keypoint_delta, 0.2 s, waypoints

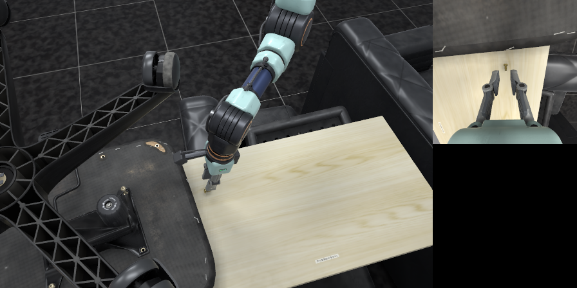R -16 784 403, -20 98 -5, -28 -1 96, 22. Base. Camera 852, 0 84 55, 100 0 0

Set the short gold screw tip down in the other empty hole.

R500513500500500500500500500
